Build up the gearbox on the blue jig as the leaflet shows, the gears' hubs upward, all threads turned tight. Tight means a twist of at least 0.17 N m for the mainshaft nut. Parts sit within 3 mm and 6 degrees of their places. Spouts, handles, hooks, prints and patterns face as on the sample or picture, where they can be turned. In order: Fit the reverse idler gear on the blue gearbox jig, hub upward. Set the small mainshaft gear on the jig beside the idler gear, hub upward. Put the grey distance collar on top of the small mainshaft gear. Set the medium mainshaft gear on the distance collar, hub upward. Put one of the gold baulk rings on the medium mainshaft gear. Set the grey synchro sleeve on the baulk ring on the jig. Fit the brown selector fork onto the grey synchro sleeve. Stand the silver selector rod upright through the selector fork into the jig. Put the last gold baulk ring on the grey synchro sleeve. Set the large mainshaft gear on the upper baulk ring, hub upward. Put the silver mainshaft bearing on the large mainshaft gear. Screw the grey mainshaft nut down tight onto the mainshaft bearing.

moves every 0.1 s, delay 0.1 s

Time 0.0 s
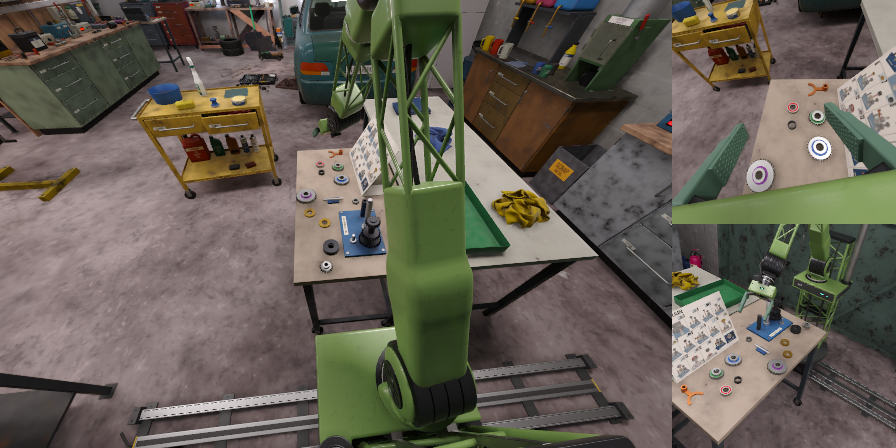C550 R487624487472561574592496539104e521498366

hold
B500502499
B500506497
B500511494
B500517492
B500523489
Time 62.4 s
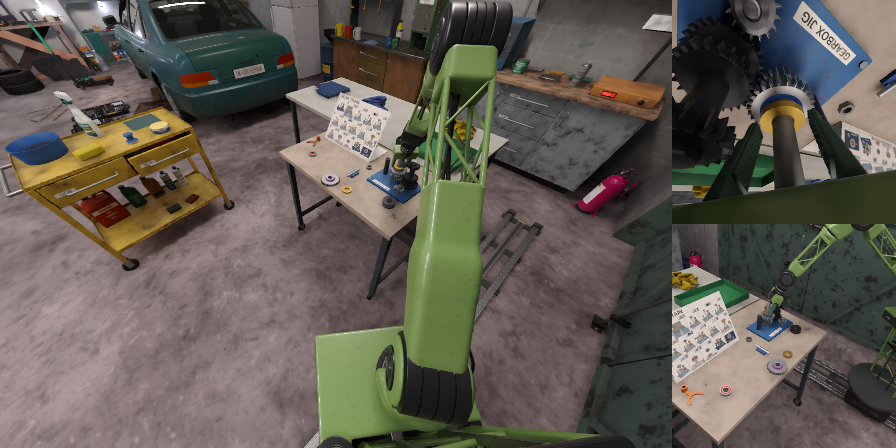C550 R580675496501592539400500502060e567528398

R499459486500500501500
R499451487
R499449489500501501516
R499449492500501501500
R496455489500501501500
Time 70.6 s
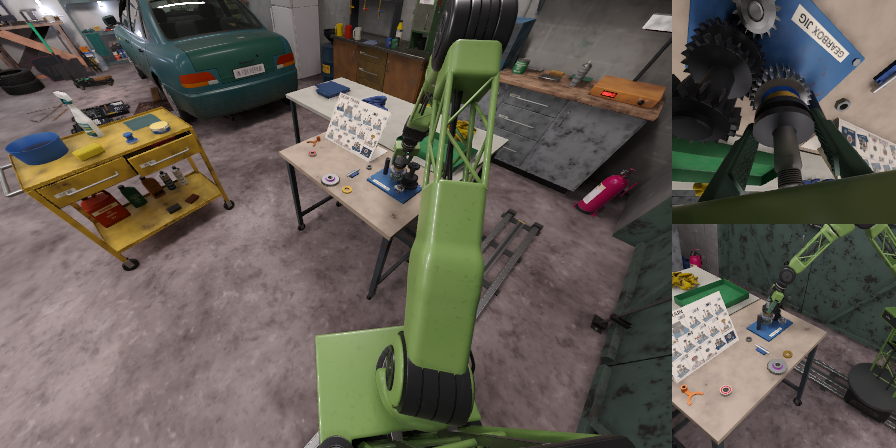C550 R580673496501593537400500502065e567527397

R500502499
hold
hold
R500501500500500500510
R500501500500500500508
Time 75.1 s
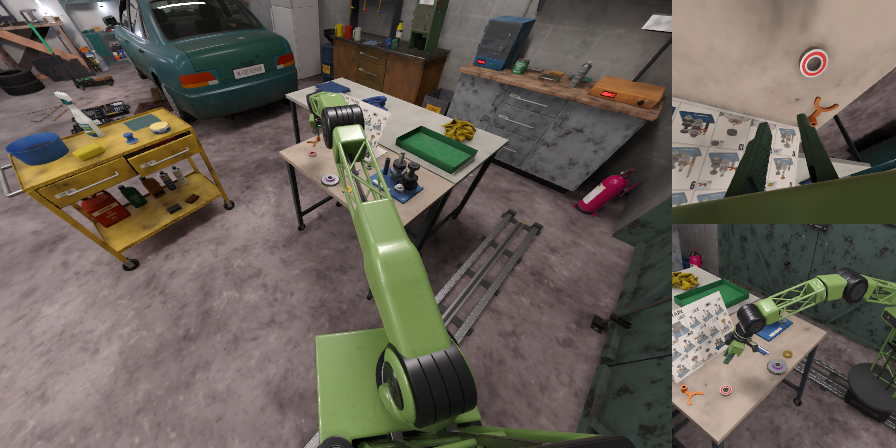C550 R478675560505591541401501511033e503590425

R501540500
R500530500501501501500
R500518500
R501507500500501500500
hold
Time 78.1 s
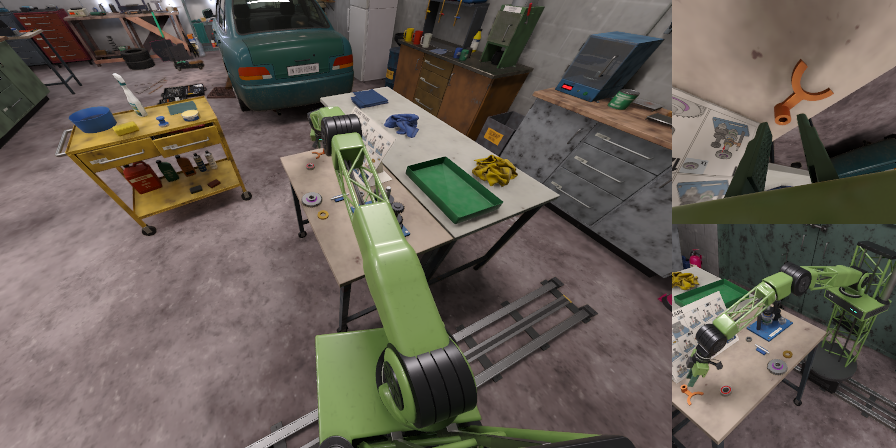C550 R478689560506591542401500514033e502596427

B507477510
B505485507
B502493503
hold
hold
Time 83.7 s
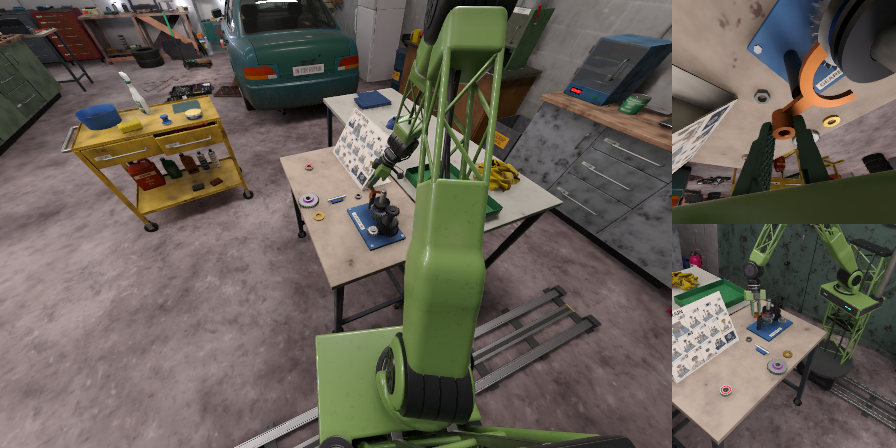C550 R535669448459591508481500402025e555512385

hold
hold
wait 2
R501502500500499500500
R501503499
R501503498
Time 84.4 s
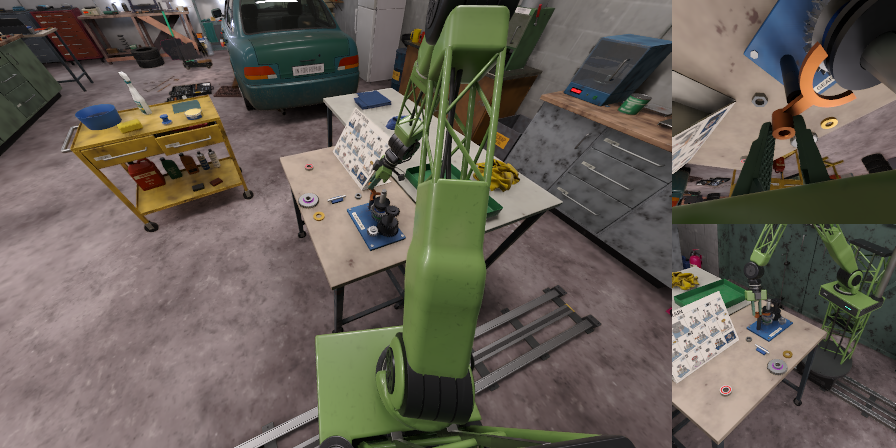C550 R535670446459591508482500402025e556512385

R501502497
R502501496
R502500496
R502499496
R502500496
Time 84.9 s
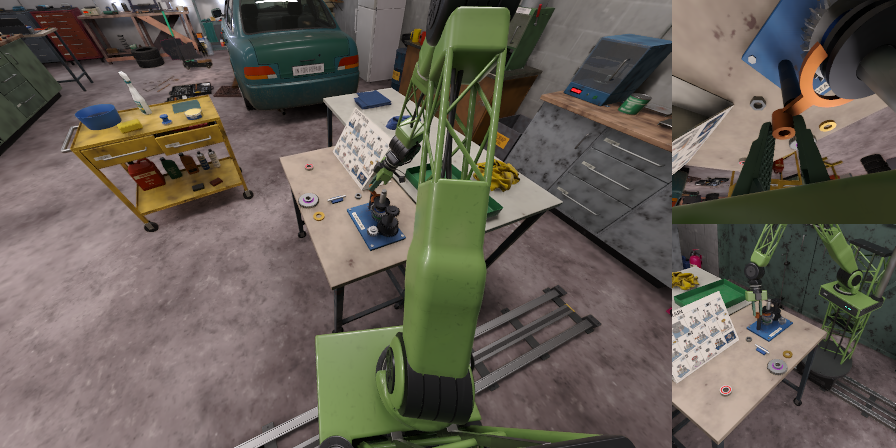C550 R536671445459591508482500402025e556512385

R502500495
R501499495
R501499495
R502500495
R502500495
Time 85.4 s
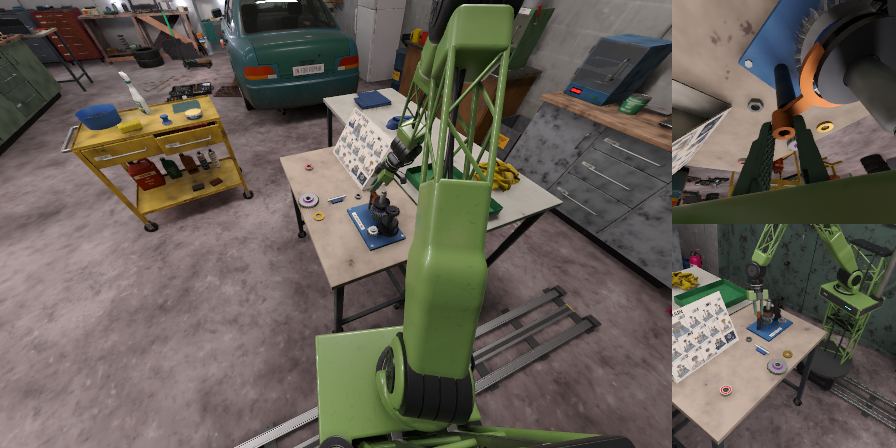C550 R537671442459591508482500402025e557511384

R502500496
R502499497
R501499498
hold
hold
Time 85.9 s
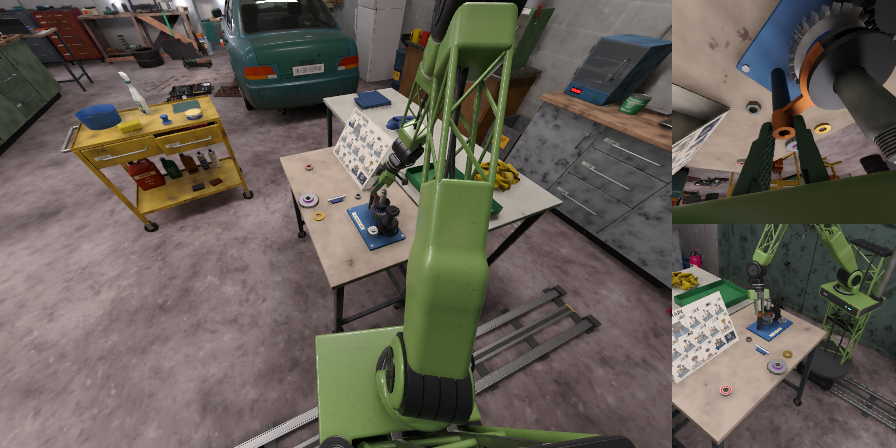C550 R538671440459591508482500402025e558511383

hold
R500500500500499500510
R500500500500499500507
hold
hold
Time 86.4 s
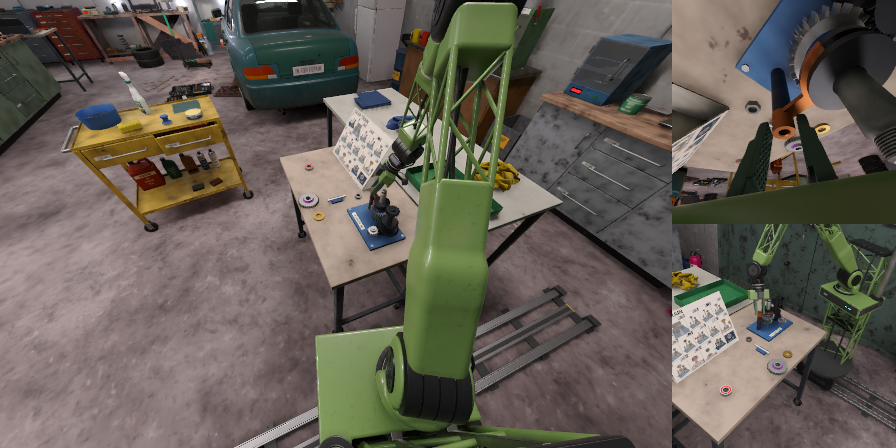C550 R538671440459591507483500401032e558511383

R501498499
R504493499
R507485499499501500500
R509478498
R506479498497503500500
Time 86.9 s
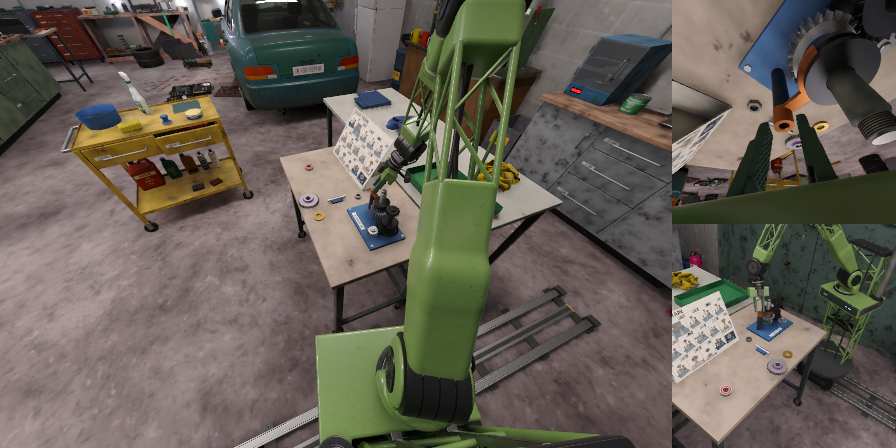C550 R540665439459591507482499402032e559507379

R500487499494506500500
R492497501491508500500
R487502500488511499500
R483505500485514498500
R480506501483515496500
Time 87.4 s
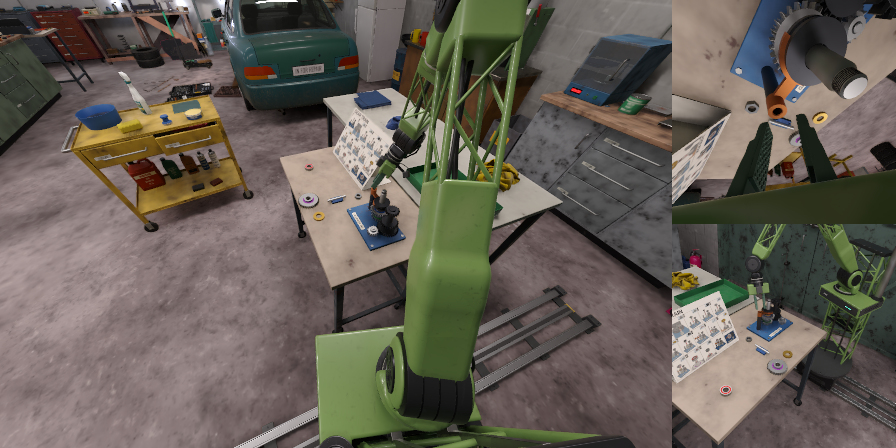C550 R537663439460592499468485407032e557506378

R479507501483516494504
R480507501483517492500
R480507501484518490500
R480507501485519488500
R480507501486519486500
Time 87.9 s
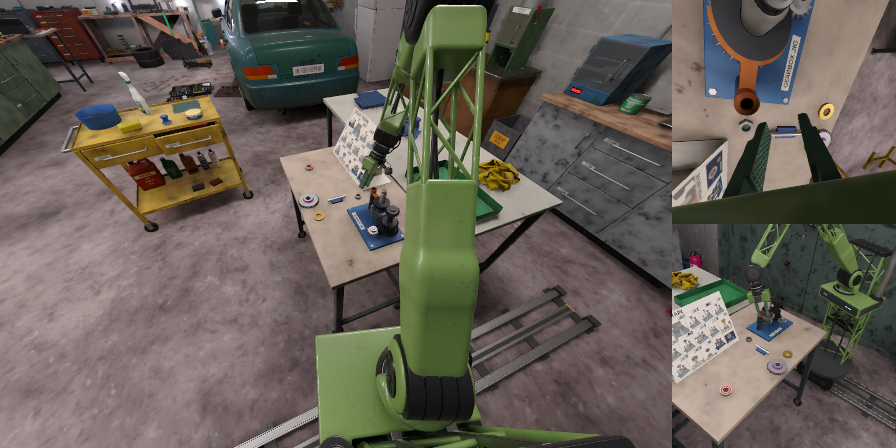C550 R526666440470594481437466430036e546512385

R481507502488519485500
R481507502490519484500
R481506502492519482500
R481507503494519481500
R481507504497520480500
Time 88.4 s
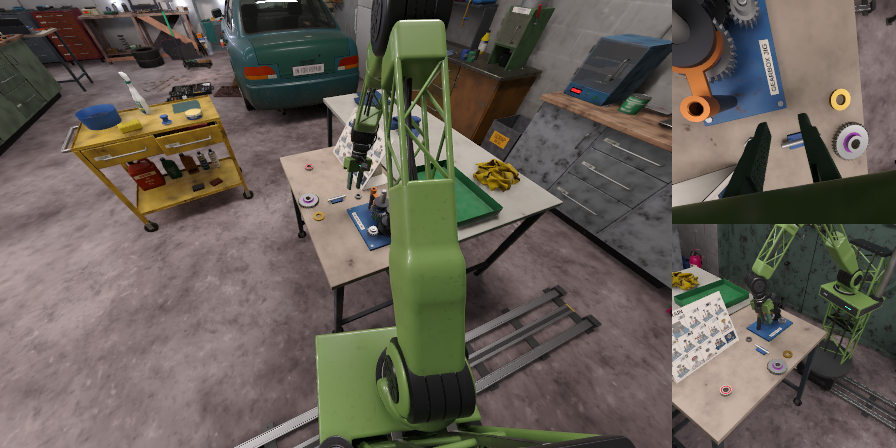C550 R516670441490595470409479463036e531517390

R482507504500520480500
R482506505502520480500
R482506505505520480500
R481506505507520481500
R481506506510520483500
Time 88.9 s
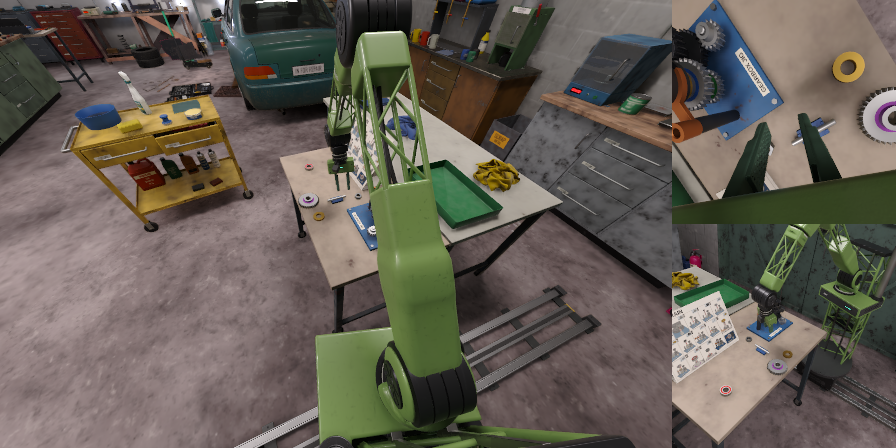C550 R505674444517595473402519504036e512523391

R481507507512520484500
R481506507514520485500
R480506507516519487500
R480506507518519489500
R480506507518519491500
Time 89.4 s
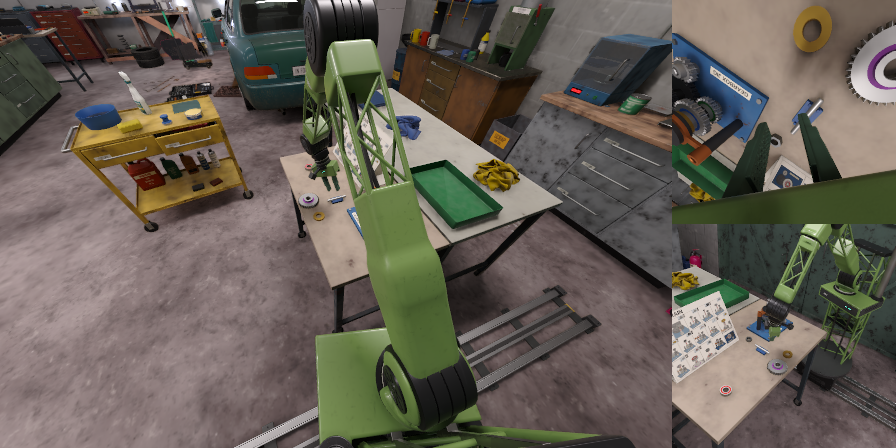C550 R495677447533593487416535541036e500525390

R481507507519519493500
R485510507519519496500
R488513505519519498500
R493516504518519500500
R496518503516518501500
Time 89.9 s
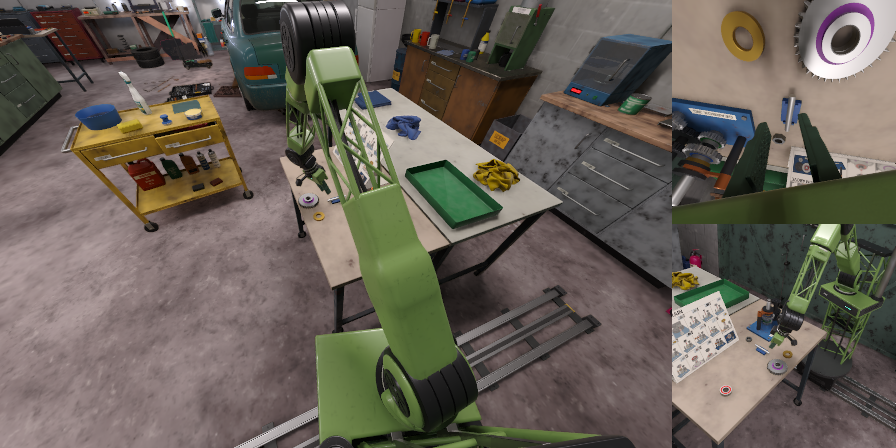C550 R487682450540591506441521578036e489528388

R499517502514516502500
R499515502511513503500
R500510501508509503500
R500507501505506502500
R500504500
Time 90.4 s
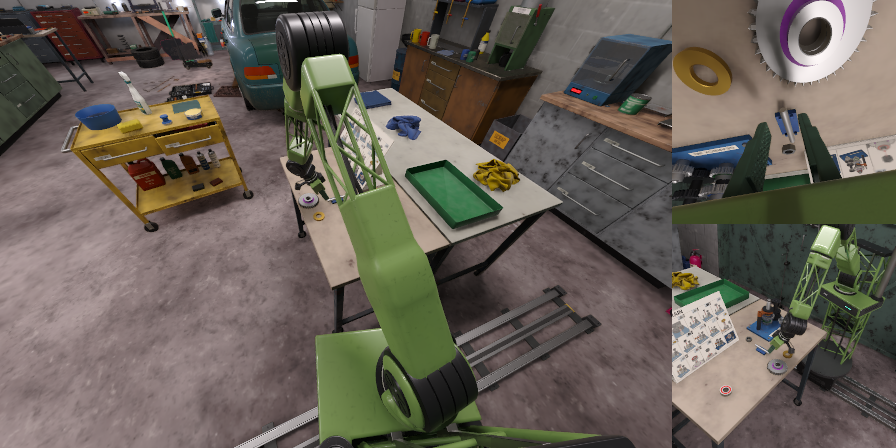C550 R486690451539591516462501592036e485532390

R500502500501501500500
hold
hold
R500500500500500500483
R502503501
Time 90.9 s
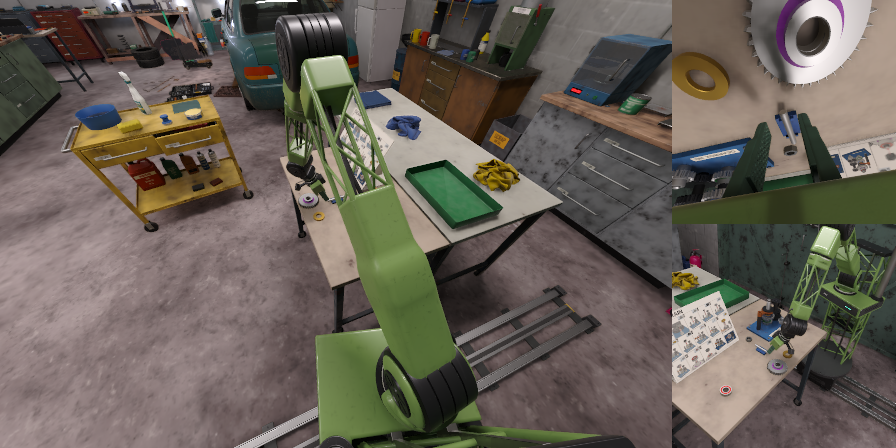C550 R486691451539591516463500593035e485532390

R503508501
R506514502
R507517503499501500500
R508516503
R506515502500500500500
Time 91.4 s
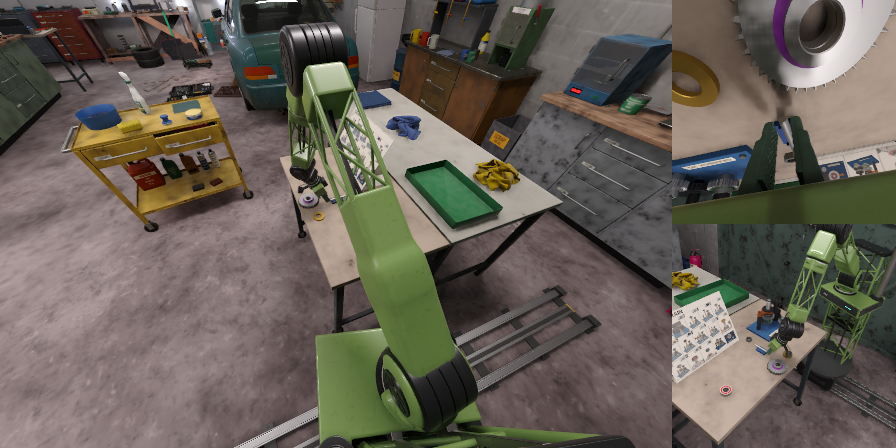C550 R489698452539591515464501593019e486538394

R504511501
R503507501
hold
hold
R500500500500500500481
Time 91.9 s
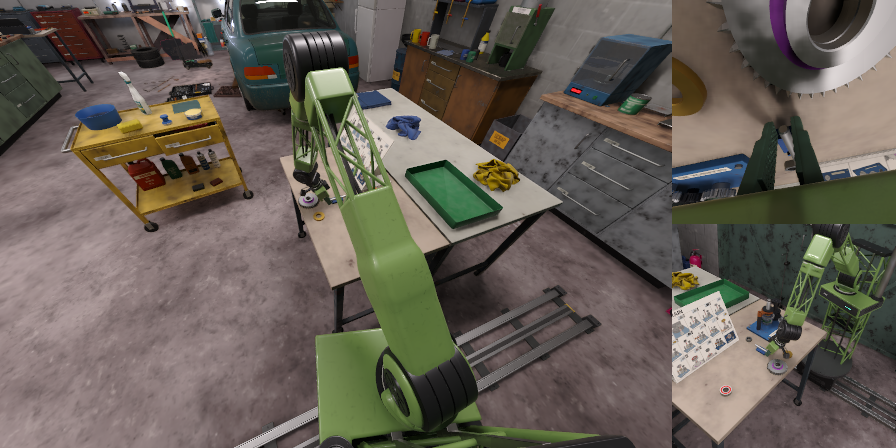C550 R491701453539591515464500593019e486540396

hold
hold
hold
R500500500
hold
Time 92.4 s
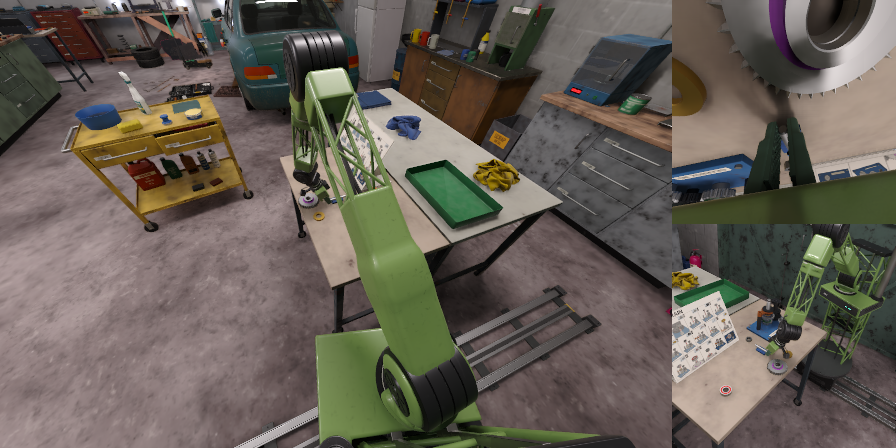C550 R491701453539591515464500593011e486540396

hold
hold
R500494500
R501487500501500499500
R503476500501500498500
R506470499499501496500
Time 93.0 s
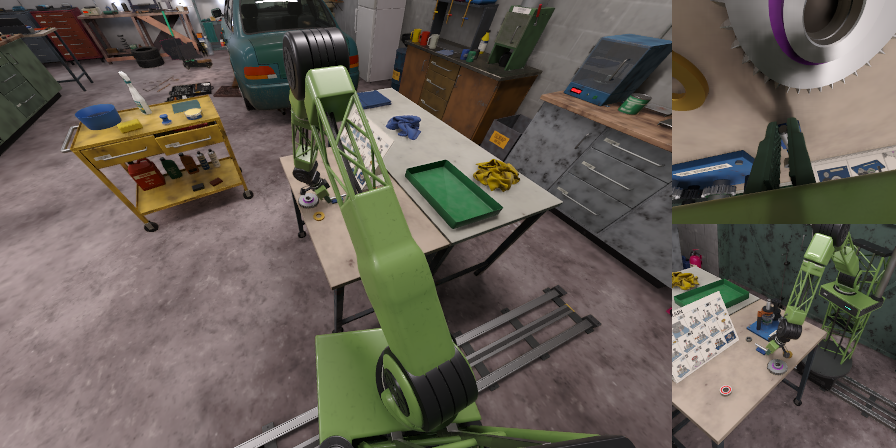C550 R491698453540590516464500593011e487538395

R512471496494502494500
R517476494490503493500
R522475491484505493500
R525471489479507494500
R526468487475508498500
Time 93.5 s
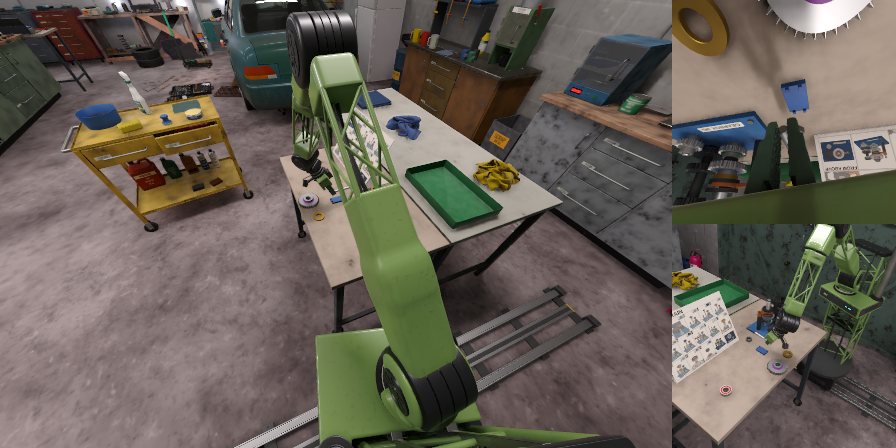C550 R498684450549587501468516593011e491531392

R525466485472509503500
R523465485471509509500
R520467487472508514500
R518469489474507519500
R516469490477507522500
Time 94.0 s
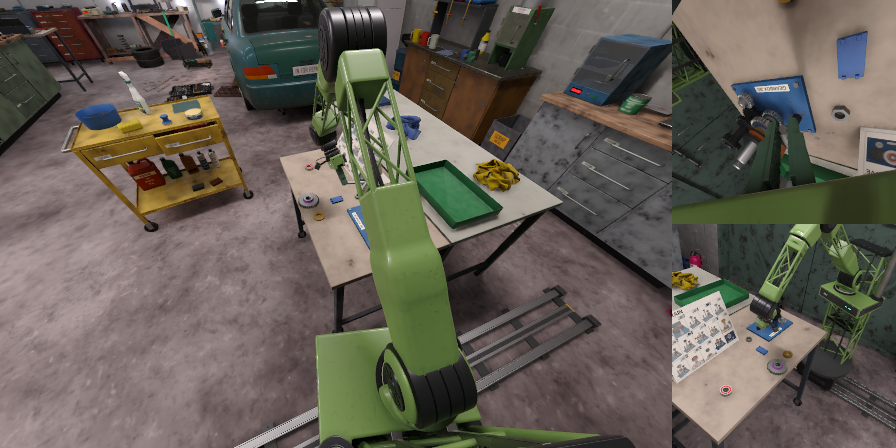C550 R512664442534579449475560576011e512531398

R515470491482507526500
R514471492485507528500
R514471493489507530500
R513472495493507531500
R514473496497507531500
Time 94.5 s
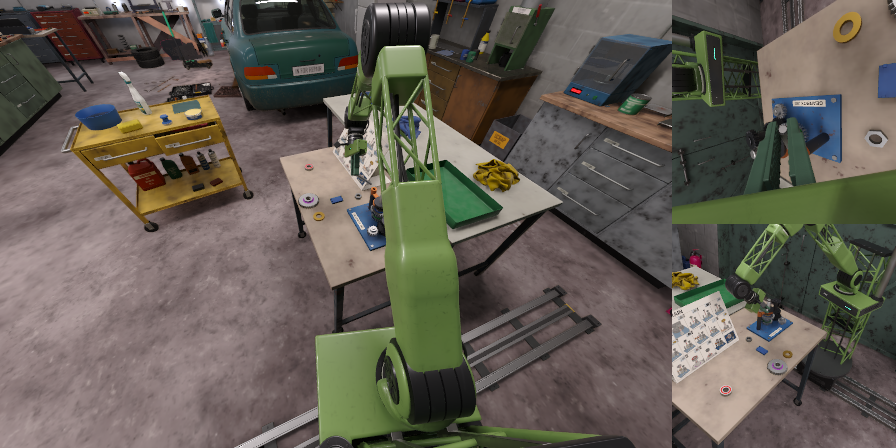C550 R519650438494568427454563562011e531529399

R515477497500508531500
R517485497504510530500
R519491498507511529500
R520499499508512525500
R520506500508512520500
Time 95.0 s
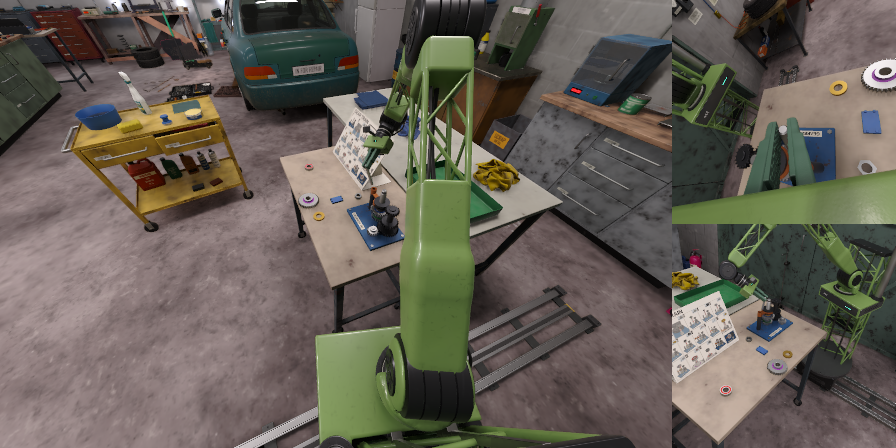C550 R528639437444552436437524574011e558525396

R517506499508511516500
R513505500507509512500
R509504500504506507500
R506503500502504504500
hold
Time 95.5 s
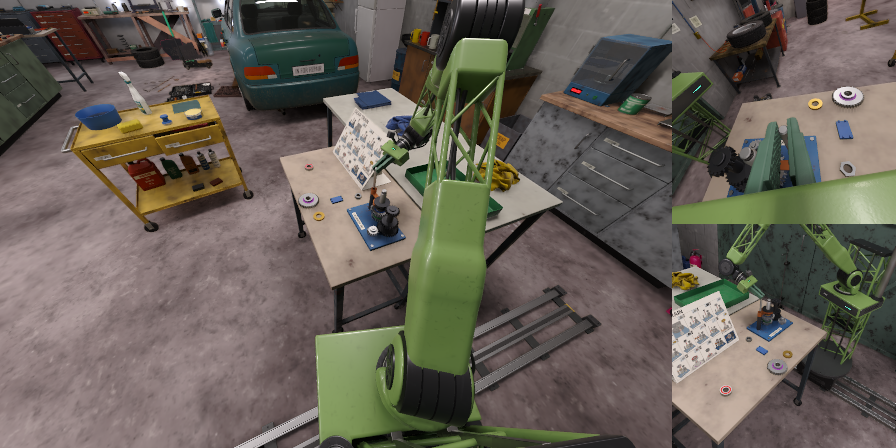C550 R535642437423543452448502585011e570526395

hold
hold
R500500500501500500500
hold
R500501500500500500500
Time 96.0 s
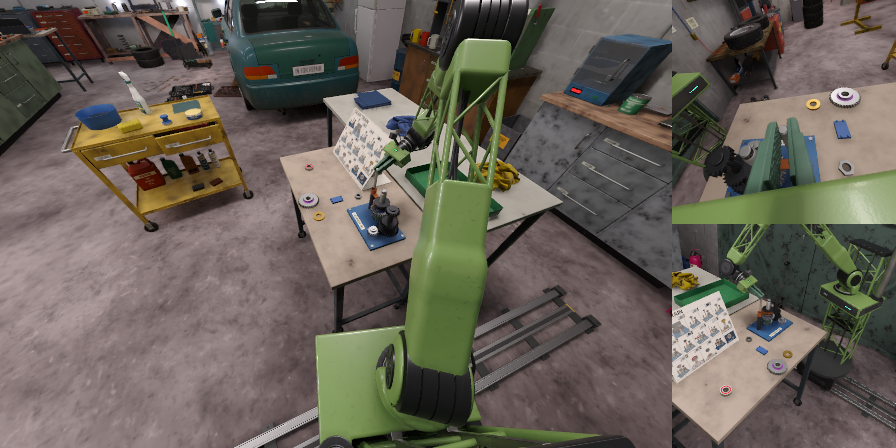C550 R536642437422543454449500586011e570526395

R500503500
R500504500
R500504500
R500504500
R500504500
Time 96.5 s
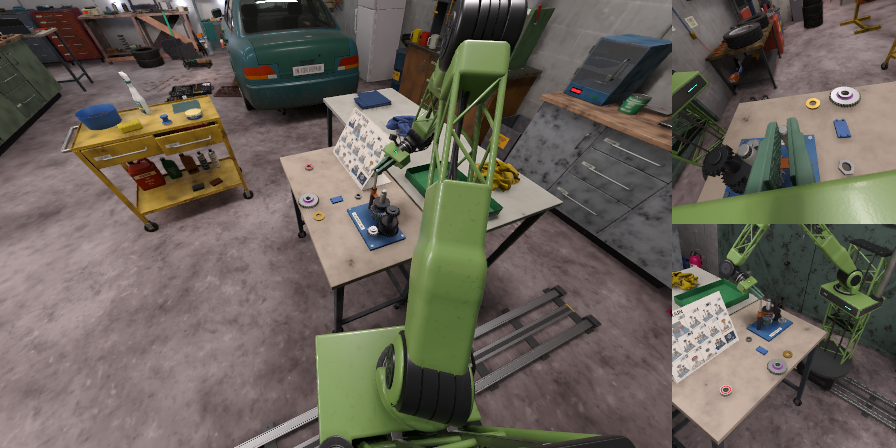C550 R535644437422543453449500586011e570527396

R500503500
hold
hold
hold
R500503500
R500507500
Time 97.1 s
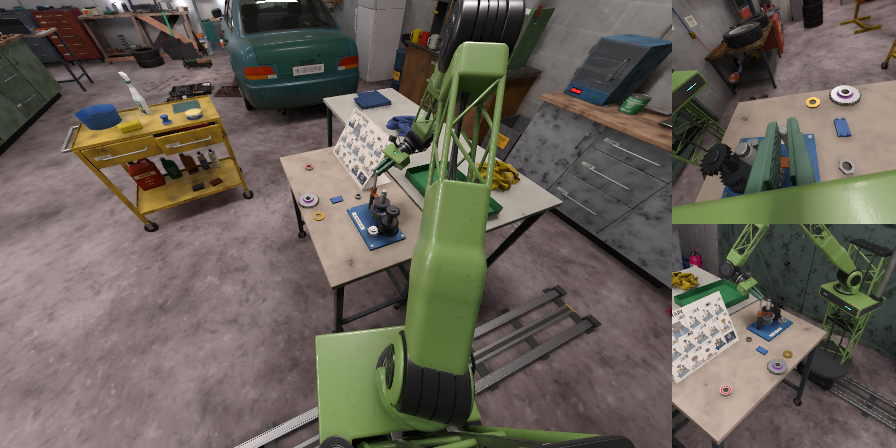C550 R535645437422543453449500586011e571528396

R500511500
R500512500
R500512500
R501512500
R501514500
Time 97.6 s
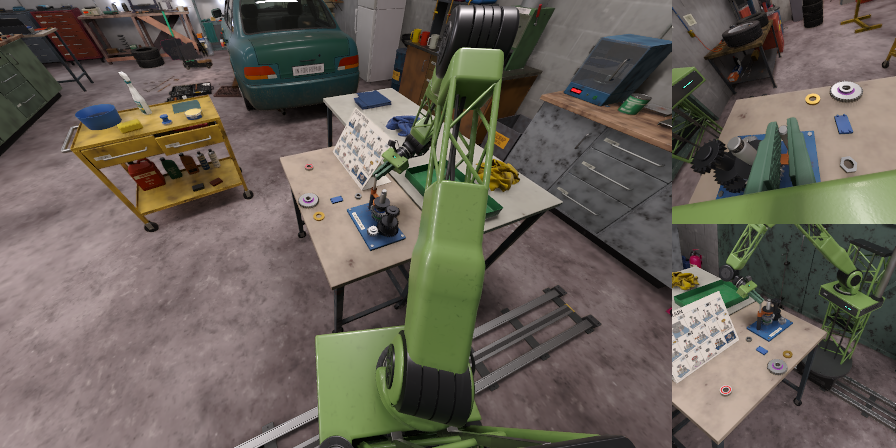C550 R535651437422542453449500586011e571532399

R500516500
R500516500
R500513500
R500511500
R500508500
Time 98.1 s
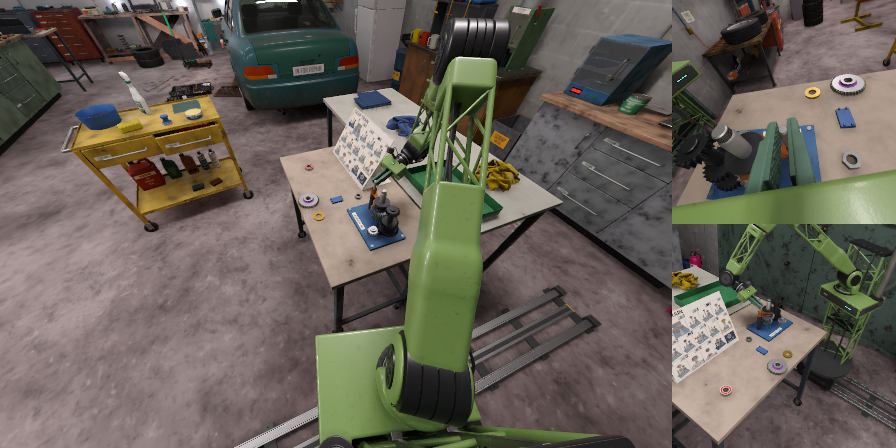C550 R536658436422542453449500586011e572536402

R500504500
R500501500
hold
hold
R500500500500500500511
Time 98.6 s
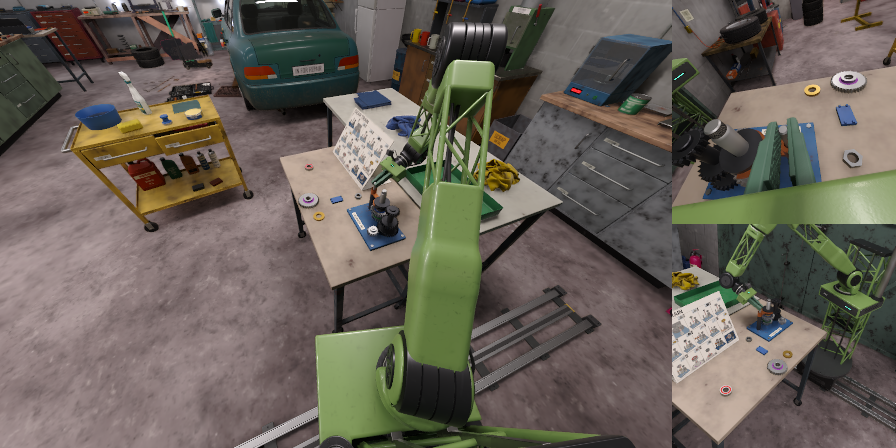C550 R536661437422542453449500586011e572537403

hold
hold
hold
R502499501
R507496504
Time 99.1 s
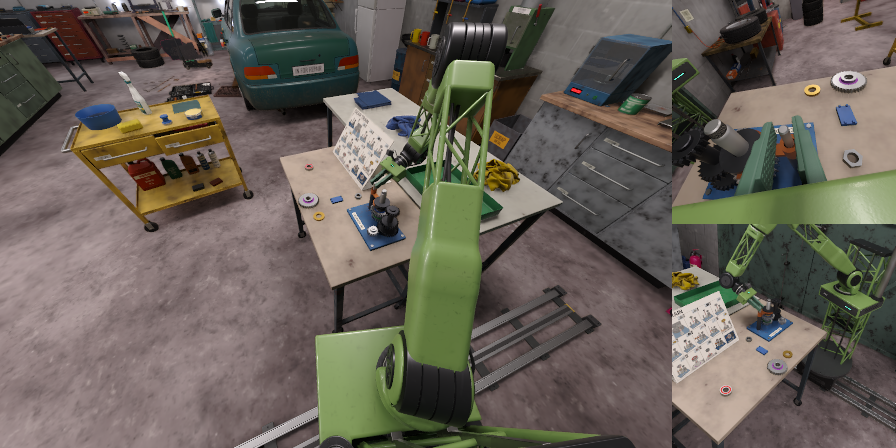C550 R536660437422542453449500586022e572537403

R512493508
R516491510501499499500
R513492508502498498500
R505495504504497496500
R494501499506495494540
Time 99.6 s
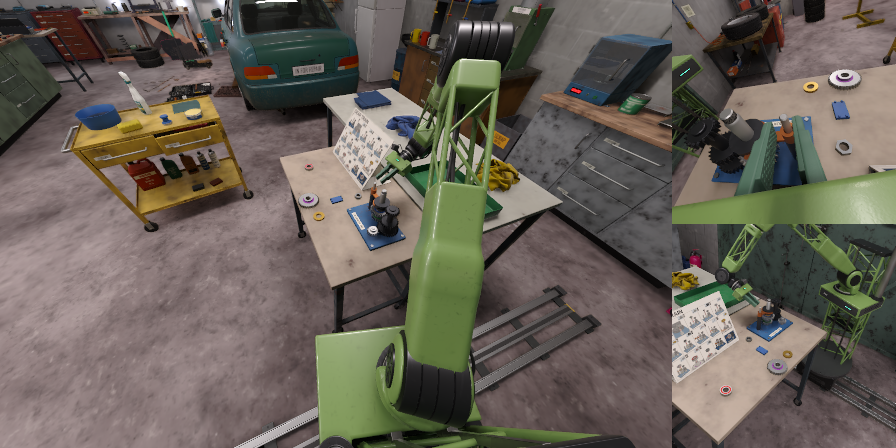C550 R542657440424545453447499585022e575537402

R484505494509493491500
R476507490512490489500
R471508488515487487500
R468510488518485486500
R466510488520483485500
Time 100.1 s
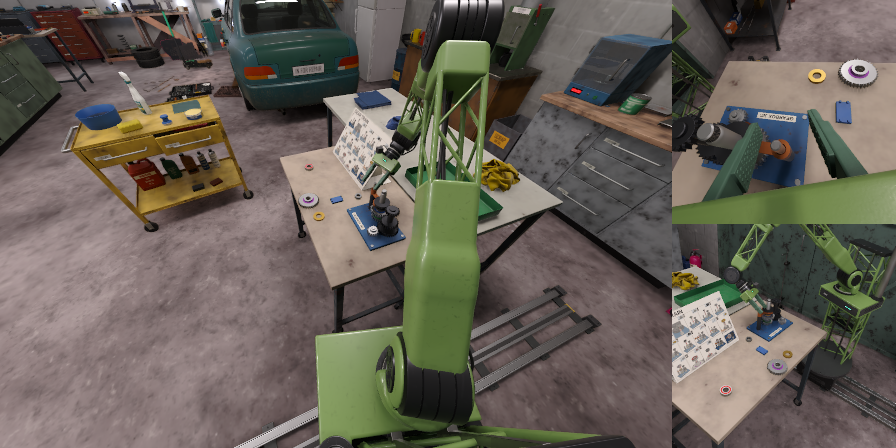C550 R529661435447571454430493571062e556524395

R467510488521482486500
R467511490521481487500
R469513491521481488500
R469516493522481489500
R471519494523481490500
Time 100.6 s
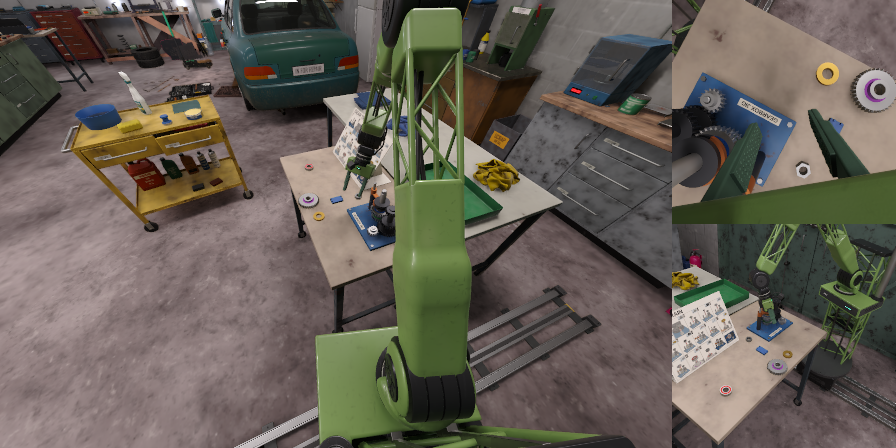C550 R511668430479595475408490538062e531511383

R472521495523480491500
R471521496523480493500
R471521496523480494500
R471520496523480496500
R469520497523480498500
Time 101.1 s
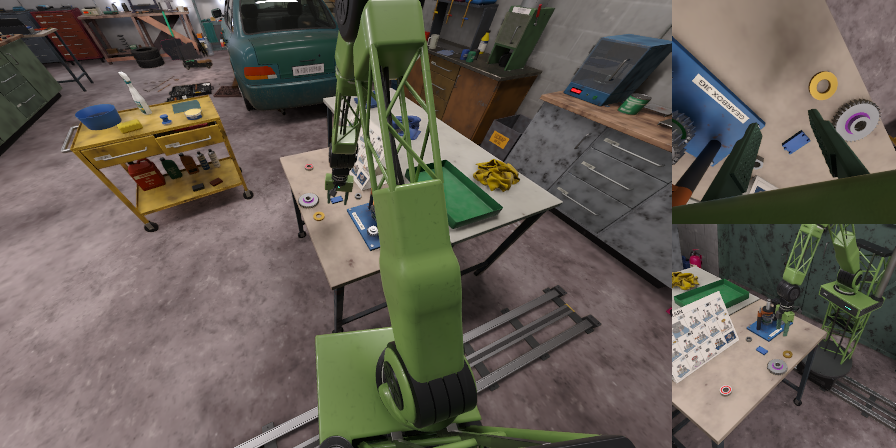C550 R496679427494599513400494497062e511510378

R470518497522482499500
R472516497520483501500
R476513497516486502500
R480510497513489502500
R485507497510492502500
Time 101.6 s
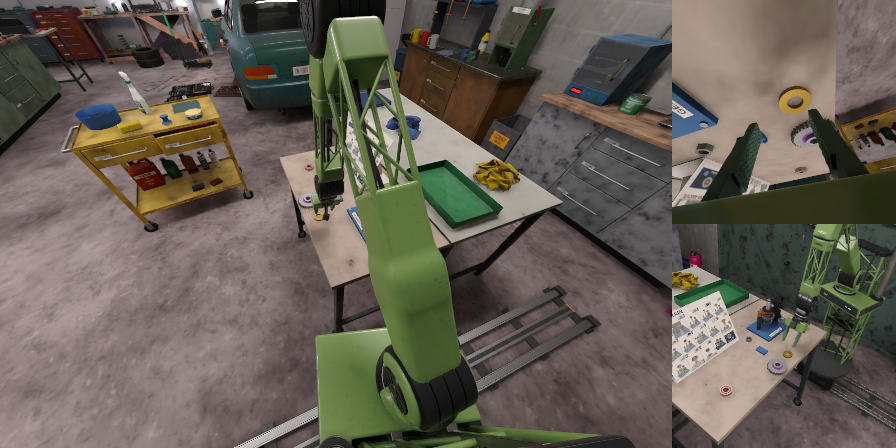C550 R482687426486591540405499469062e500515380

R491505499506495502500
R496503500503498501500
hold
hold
R500500500
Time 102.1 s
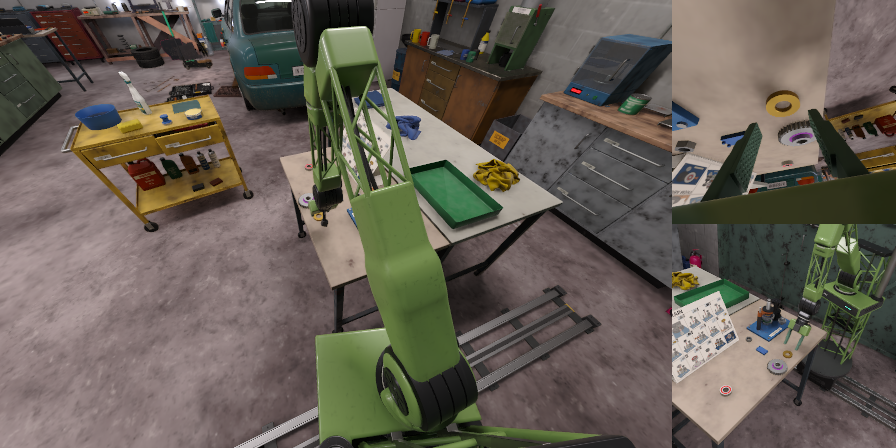C550 R479689425482587546407500463062e496519383

hold
R499502501
R499506503
R498511506
R497516509500499500500
R496517510
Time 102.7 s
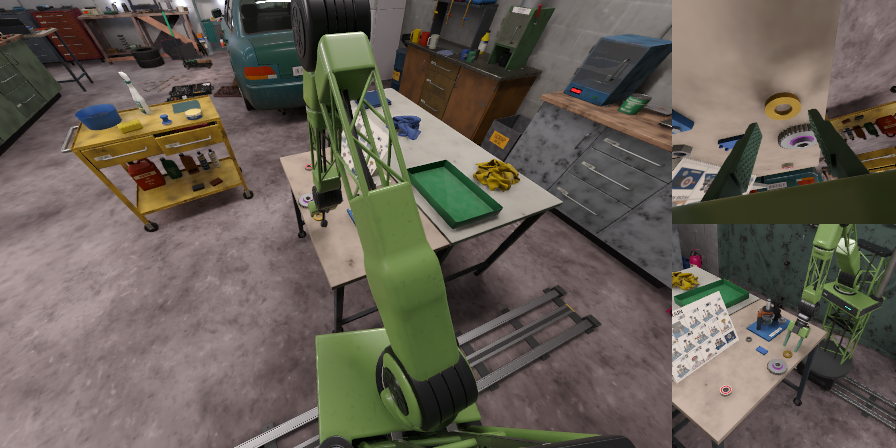C550 R478692427482587546407500463062e495522385

R497517508
R497513506
R498508505
R499504503
R500502501
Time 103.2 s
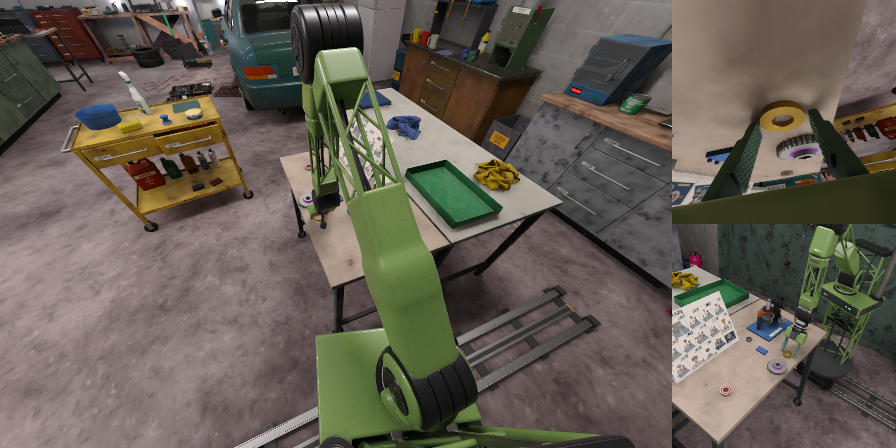C550 R477699431481587546407500462062e493529391

hold
R500500500500500500479
hold
hold
hold
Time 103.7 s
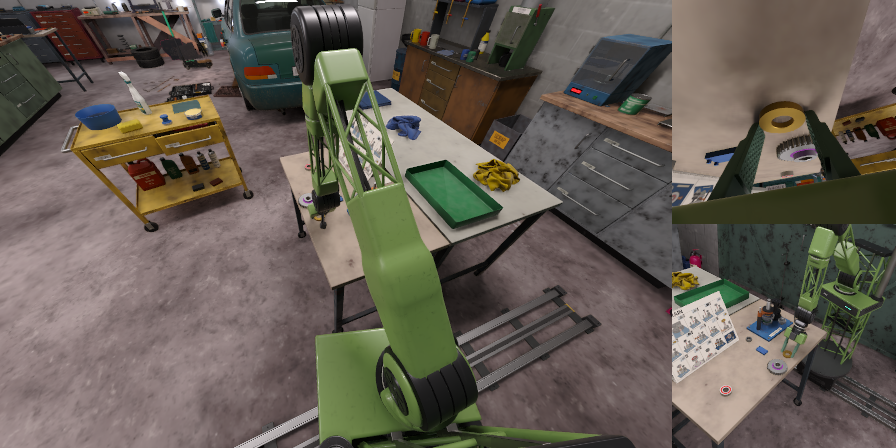C550 R477699431481587546407500462053e493529391

hold
hold
hold
hold
R500494500
R501486500
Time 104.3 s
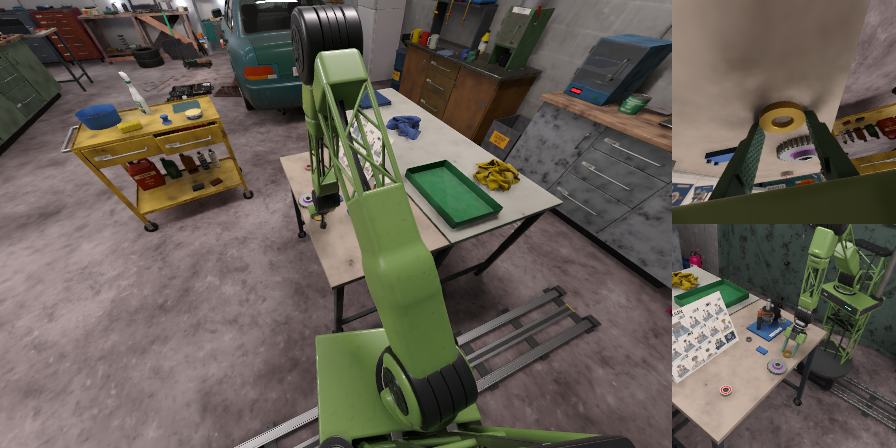C550 R477699431481587546407500462053e493530391

R505476499500501500500
R512469498500502500500
R524464498500504500500
R534464497500505500500
R539466497500506500500
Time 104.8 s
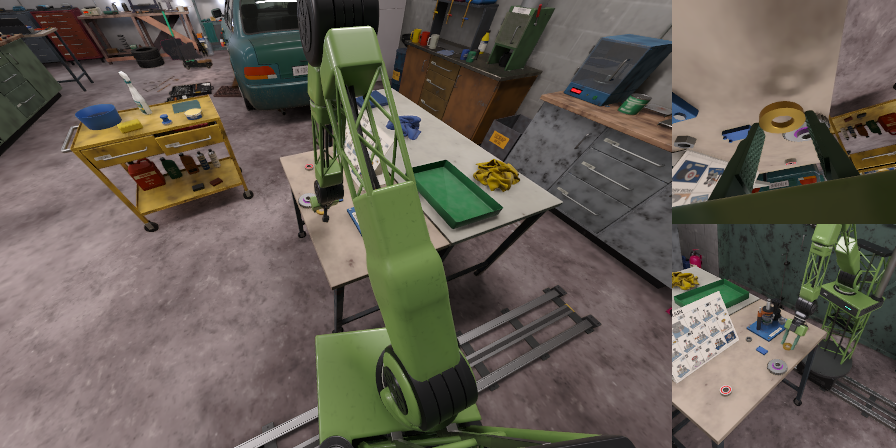C550 R482686430483587547406500465053e500517383

R541466496500506500500
R542465497500507500500
R542465496500507500500
R541465496500507500500
R541466497500507499500
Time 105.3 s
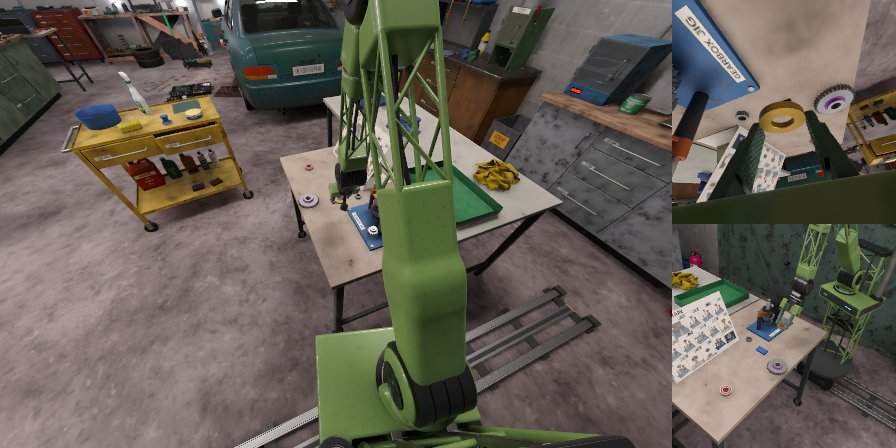C550 R504667428488587548403500477053e519501369

R542467497500507499500
R543468496500507500500
R547474496500508500500
R550483496500509500500
R547494496500509500500
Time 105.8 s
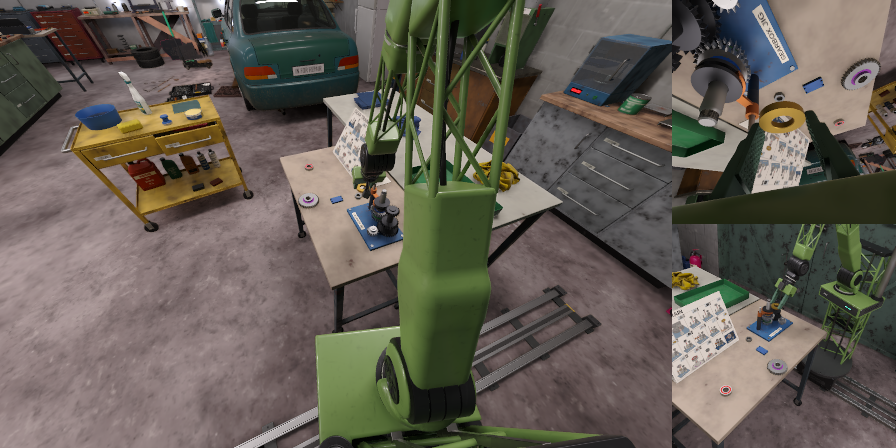C550 R528650427495587550401500490053e535488354

R542501496500508499500
R530505497500505499500
R518505499500503500500
R508502499
R502500500
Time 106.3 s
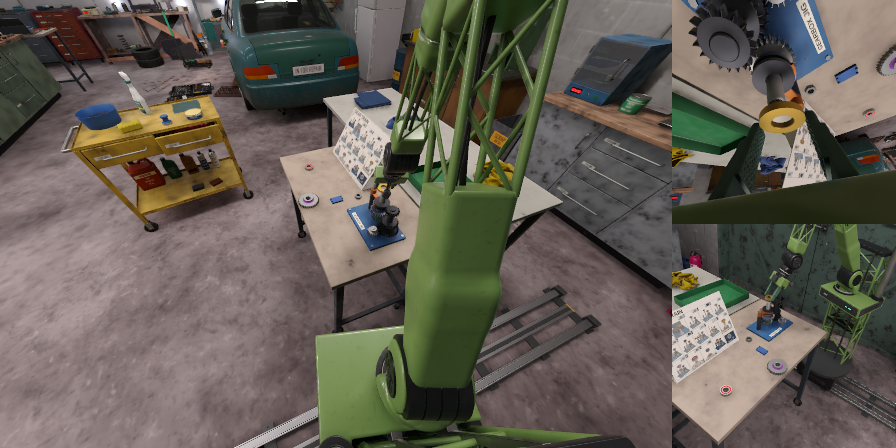C550 R547650425501587550400500502053e546487353

hold
hold
R500503500
R500507500
R500511501500501500500
R500512500
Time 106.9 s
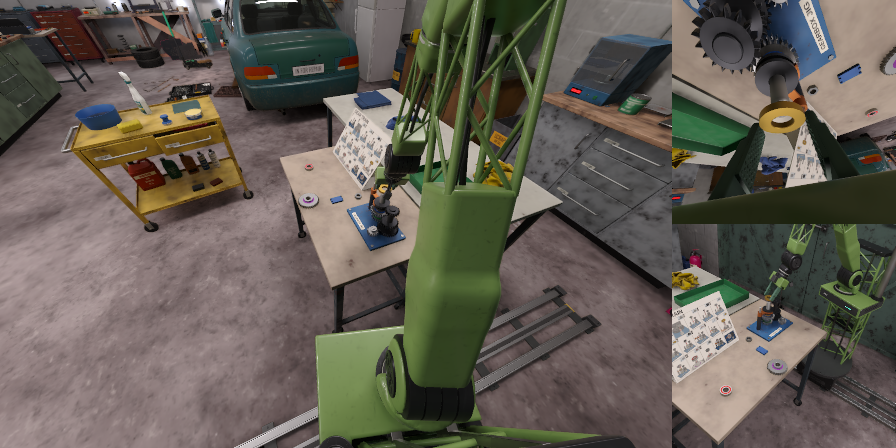C550 R547652425501587550400500502053e546488354

R500512500
R500513500
R500518499
R500523500
R500521500
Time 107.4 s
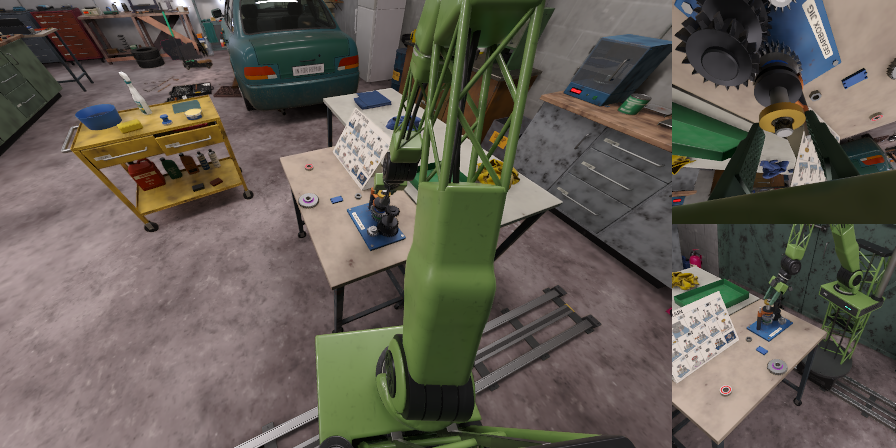C550 R547660425501587550400500503053e546493363

R500516500
R500511500
R500508500
hold
hold
